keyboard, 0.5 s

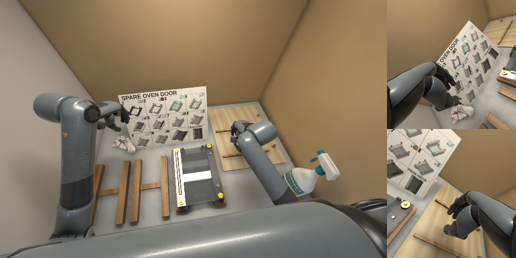R 201 597 369, -1 100 -1, -6 0 100, 26, tips 17 25 124, 25 68 125, 6 68 125, -13 40 67. L -281 460 343, 0 100 0, -30 0 -95, 25, tips 17 -26 123, 25 -68 124, 6 -68 124, -13 -41 67. Base. Camera 707, 0 82 57, 100 0 0

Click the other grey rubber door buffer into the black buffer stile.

R> d86 w104 e25
